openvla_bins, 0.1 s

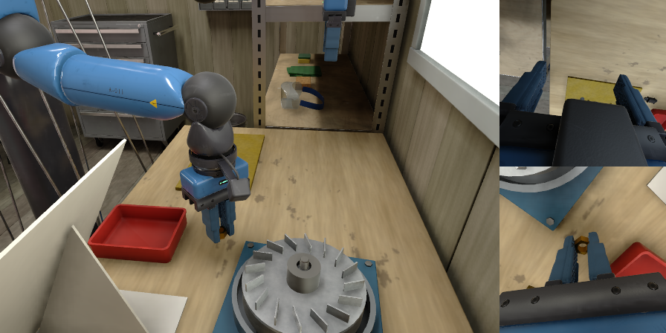R -50 105 557, 3 86 50, -79 32 -51, 18. L 195 -281 809, 2 86 50, -16 50 -85, 94. Base. Camera 424, -2 -86 -50

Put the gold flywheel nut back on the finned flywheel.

139 123 113 128 122 124 1 128 128 128 128 128 128 255 128 128 128
